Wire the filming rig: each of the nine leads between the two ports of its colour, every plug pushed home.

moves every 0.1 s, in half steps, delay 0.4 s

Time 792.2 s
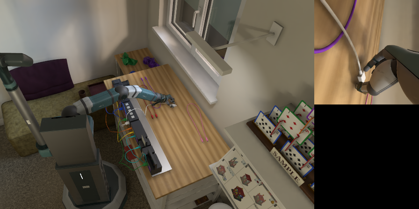C549 R550890596564575484525500597018t515524624i515570625m506544574e453797536

Rt500503500i500495500
Rt500503500i501495500
Rt499500500i500498499
Rt500504499i501495498m500500499
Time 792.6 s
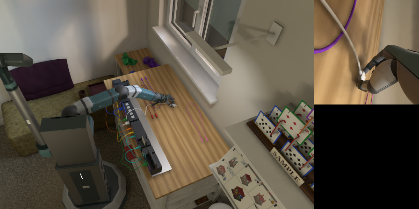C549 R550890596564575484525500597011t515528624i515564626m506544574e453797536

Rt501506499i501494498m500500497
R498502501498496494500t501507498
R497502500497492487500m500500497
R496506501494488478500m500500497
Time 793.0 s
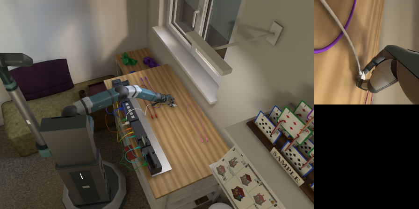C549 R550890596564575484525500597009t515528624i516561626m506544574e453797536

R496508501493486471500m500500497
R497508500495488473500
R497506500497492481500m500500497
R497506500498496491500
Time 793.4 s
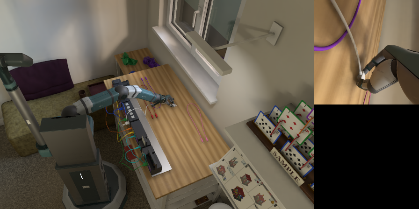C549 R549890597569571485521500598008t515530624i516560625m506544571e452797536

hold
Ri500494498m500500497
R499504498500500500500
hold
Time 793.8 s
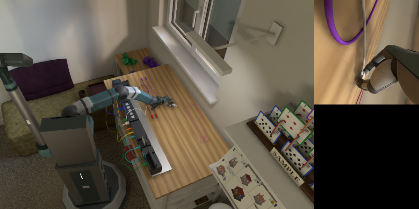C549 R549891597581558489514500599008t515529624i516560625m506544568e452798537

R500502500
Rt502508499i501492498
Rt502514497i502487496
Rt503518495i503483494
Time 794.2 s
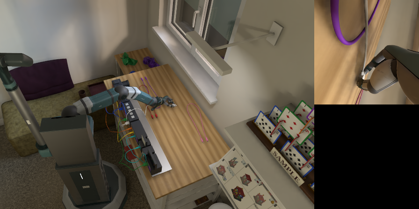C549 R549891597581557489513500599008t515529624i516560625m506544565e452798537

R500496500m500501499
R500488500t503518494i503482493
R497472503
R491456505500498500500m500500499
R477442510500496500500
R459428517500494500500
R442414525500492500500
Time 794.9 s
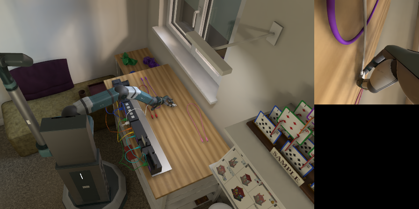C549 R549890597581557489513500599007t516531624i516560625m506545564e452797537

R430408530500490500500
R426406534500490500500
R424404535498488501500
R424404535498488501500
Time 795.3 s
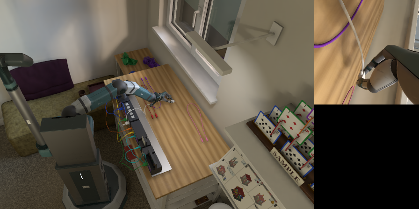C549 R546880599582557491511500599007t516531624i516560625m507545563e450783537

R426404534500488500500
R427408532501490502500
R433416530500490503500
R450436522500492500500
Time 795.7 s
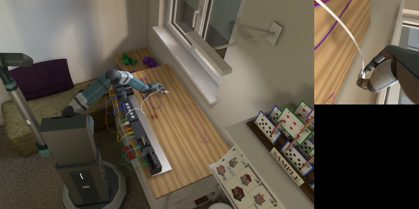C549 R528858606582557498503500600007t516531624i516560625m507545563e440762538

R468460515500494500500
R484482509
hold
hold
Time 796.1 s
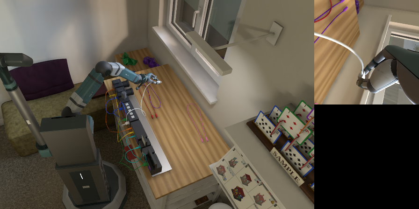C549 R515840612582557504495500600007t516531624i516560625m507545563e429745536

hold
hold
hold
B498500501
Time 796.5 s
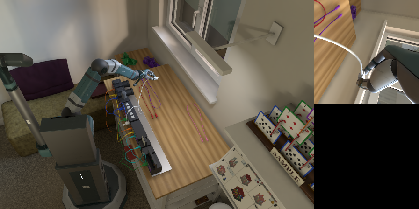C549 R508833615582557507492500600007t516531624i516560625m507545563e425741534

B494500502
B487500505
B480500507
B473500509
B467500511
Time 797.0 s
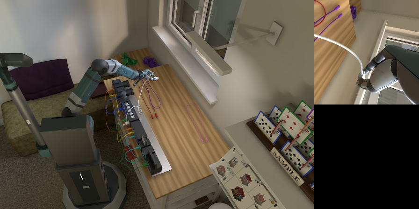C549 R508833615582557507492500600007t516531624i516560625m507545563e425742534

B461499514
B456499516
B450499516
B445499517
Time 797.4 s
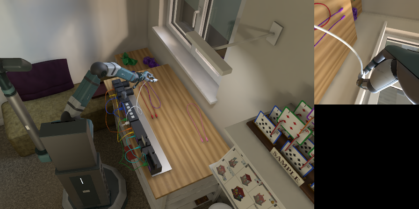C549 R507833608581557508490500599007t516531624i516560625m507545563e426742527

B441499519
B437499520
R498500501t501518494 B434499522
B431498524
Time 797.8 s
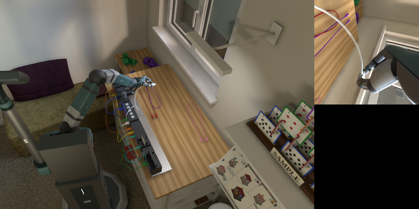C549 R504833595581557512485500599007t516531624i516560625m507545563e426742510

B430498524
R498500501 B428498523
B427498523
B426498524
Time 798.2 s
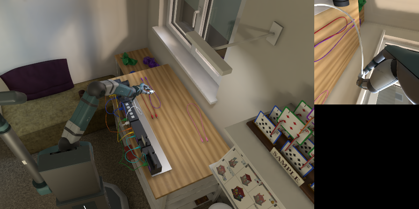C549 R501833577580557517479500598007t516531624i516560625m507545563e429742486

B427498523
B429499522
B431499522
B434499523
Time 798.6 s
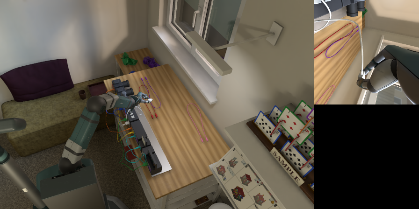C549 R498833552578557524471500596007t515531624i516560625m507545563e433742459

B437498523
B441499520
B445499517
R501500502 B449499516
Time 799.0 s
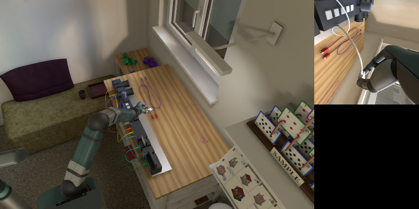C549 R499833530577557529465500594007t515531624i516560625m507545563e440742432

B455499516
B461499513
B467499510
B473500508
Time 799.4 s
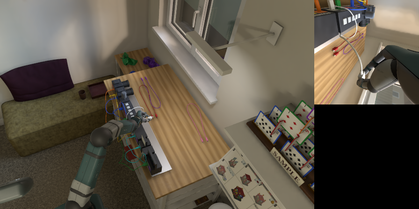C549 R500833512575557534459500591007t515531624i516560625m507545563e447742410

B479500505
B486500505
B493500504
hold
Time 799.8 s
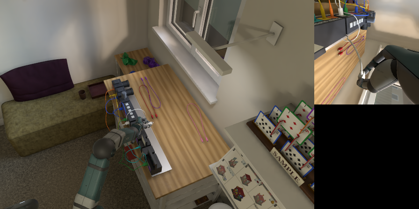C549 R501833500573557537455500590007t515531624i516560625m507545563e453742395

hold
hold
hold
R497500500
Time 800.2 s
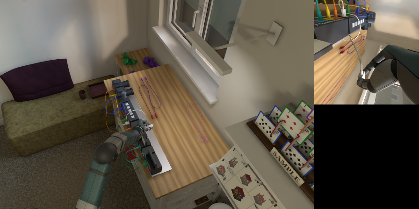C549 R502833496573557537455500589007t515531624i516560625m507545563e455742390

R483502499500498500500
R463504498500494500500
R434506497498490501500
R409510497498488504500
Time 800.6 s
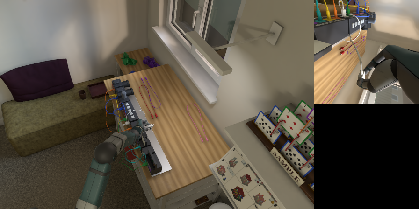C549 R502833496573557537455500589007t515531624i516560625m507545563e455742390

R396516491498486504500
R395522481497484503500
R405530464497486503500
R416542446498490504500
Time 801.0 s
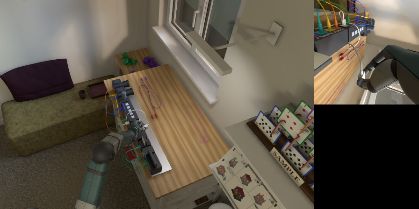C549 R494834496571558540451500587007t515531624i516560625m507545563e452740390

R431550430498492504500
R445556423497494503500
R467560423497498503500
R488564428495502504500
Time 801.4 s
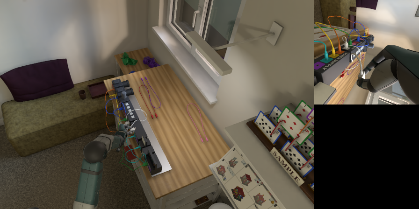C549 R470840490565560547441500581007t515531624i516560625m507545563e445737389

R510566435497506503500
R525564441497508503500
R530564449497510503500
R534562462498510501500
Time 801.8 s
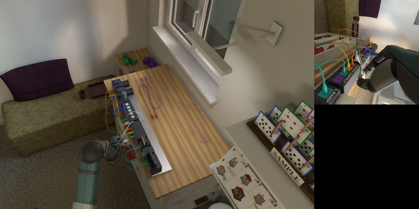C549 R460852474562563548439500579007t515531624i516560625m507545563e442737389

R533556477498508501500
R532548491500508500500
R524534497
R516522500
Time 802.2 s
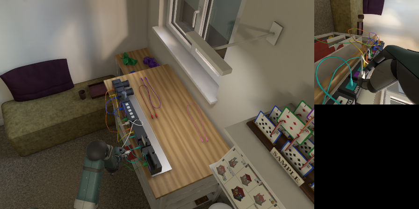C549 R465866462563565543444500583007t515531624i516560625m507545563e445743394

R507510499500502500500
hold
R500500500
hold
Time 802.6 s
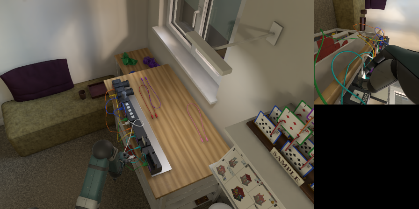C549 R471875460565565540448500585007t515531624i516560625m507545563e450751399

hold
R511502509500502500500
R524504519500504500500
R535506528500506500500
R539506529500506500500
R535504522500506500500
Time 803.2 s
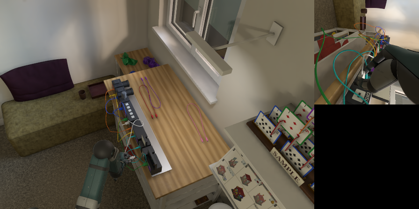C549 R471876460565565540448500585007t515531624i516560625m507545563e451752400

R526504514
R519502510500502500500
R515500508500502500500
hold
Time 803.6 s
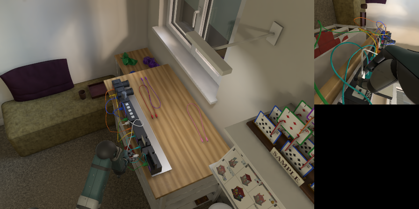C549 R478877465566565537451500587007t515531624i516560625m507545563e454755401

hold
R500500500
hold
hold
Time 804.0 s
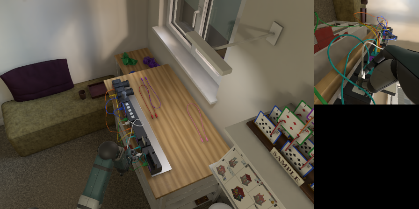C549 R483878467567565535453500588007t515531624i516560625m507545563e456756401

R503504500502498496500
R506506500503498495500
R506506498
R506502495
R505500490499502498500
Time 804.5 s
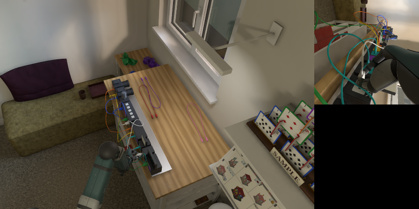C549 R483878468568565535454500589007t515531624i516560625m507545563e456756401

R505498490
R503496495
hold
R500498500
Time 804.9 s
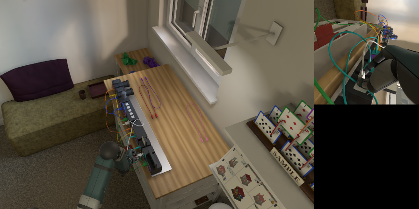C549 R484879467569563536453500588007t515531624i516560625m507545563e457758402

hold
hold
hold
R503500500
